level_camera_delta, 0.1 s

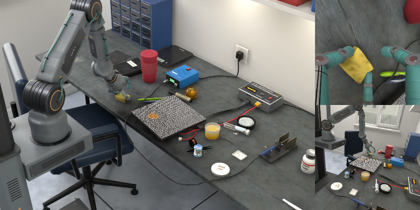R -168 1177 1833, 34 82 45, 94 -28 -19, 57, tips 0 -36 147, 31 18 147, -32 20 147. Camera 1209, 0 56 83, 100 0 0

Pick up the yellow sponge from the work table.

R500501499500500500483t500504499i496498499m504496499
